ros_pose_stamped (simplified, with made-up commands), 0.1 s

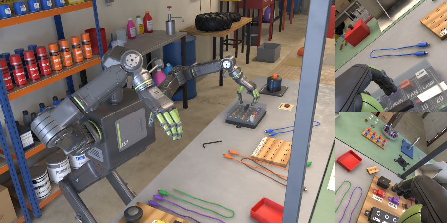R 420 -142 1185, 0 0 -100, 100 0 0, 96, tips 15 -12 123, 21 106 124, 4 106 125, -13 107 122, -28 104 102. L 296 621 957, 4 0 -100, -98 -22 -4, 45, tips 15 -15 124, 24 -74 125, 11 -75 125, -10 -42 59, -22 -41 54. Base. Camera 1031 -796 1676, -61 67 -44, 76 65 -5
right_pose: {position: {x: 0.4196, y: -0.1422, z: 1.1850}, orientation: {x: 0.707, y: 0.707, z: 0.000, w: 0.001}}
right_gripper: {position: 0.0960}
right_thumb: {thumb_x: 0.0150, thumb_y: -0.0120, thumb_z: 0.1231}
right_index: {index_x: 0.0211, index_y: 0.1056, index_z: 0.1242}
right_middle: {middle_x: 0.0040, middle_y: 0.1063, middle_z: 0.1253}
right_ring: {ring_x: -0.0125, ring_y: 0.1067, ring_z: 0.1216}
right_little: {little_x: -0.0281, little_y: 0.1044, little_z: 0.1022}
left_pose: {position: {x: 0.2958, y: 0.6211, z: 0.9567}, orientation: {x: -0.779, y: 0.626, z: -0.014, w: 0.012}}
left_gripper: {position: 0.0447}
left_thumb: {thumb_x: 0.0153, thumb_y: -0.0151, thumb_z: 0.1240}
left_index: {index_x: 0.0240, index_y: -0.0742, index_z: 0.1253}
left_middle: {middle_x: 0.0106, middle_y: -0.0753, middle_z: 0.1246}
left_ring: {ring_x: -0.0098, ring_y: -0.0418, ring_z: 0.0588}
left_little: {little_x: -0.0221, little_y: -0.0406, little_z: 0.0536}
base: {forward: 0.0000, left: 0.0000, turn_left: 0.000}

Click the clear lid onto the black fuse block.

right_pose: {position: {x: 0.4198, y: -0.1419, z: 1.1848}, orientation: {x: 0.707, y: 0.707, z: -0.001, w: 0.001}}
right_thumb: {thumb_x: 0.0149, thumb_y: -0.0120, thumb_z: 0.1231}
left_pose: {position: {x: 0.2940, y: 0.6176, z: 0.9901}, orientation: {x: -0.779, y: 0.626, z: -0.014, w: 0.012}}
left_gripper: {position: 0.0513}
left_thumb: {thumb_x: 0.0154, thumb_y: -0.0136, thumb_z: 0.1244}
left_index: {index_x: 0.0240, index_y: -0.0793, index_z: 0.1252}
left_middle: {middle_x: 0.0084, middle_y: -0.0793, middle_z: 0.1253}
left_ring: {ring_x: -0.0098, ring_y: -0.0407, ring_z: 0.0626}
left_little: {little_x: -0.0215, little_y: -0.0395, little_z: 0.0568}
